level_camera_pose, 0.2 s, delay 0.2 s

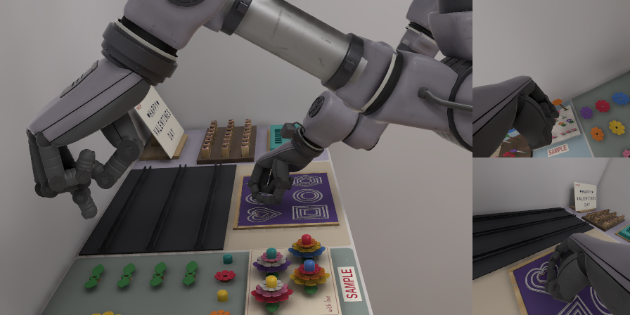R 20 481 1228, -32 91 -25, -56 4 83, 0, tips 16 39 108, 21 50 110, 5 44 73, -11 40 65, -27 38 59. L -148 217 575, 0 100 0, 99 0 12, 0, tips 21 -44 80, 20 -47 125, 5 -44 74, -11 -40 66, -27 -37 59. Base. Camera 500, -2 30 95, 100 7 0
R505620557468591475444504583000t500500500i500500500m500500500r500500500l500500500 L463554394500600500599500512000t500500500i500500500m500500500r500500500l500500500 B500500500

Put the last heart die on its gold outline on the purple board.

R505620557479595478433502574000t500503499i500498499m500500496r500501496l500501496
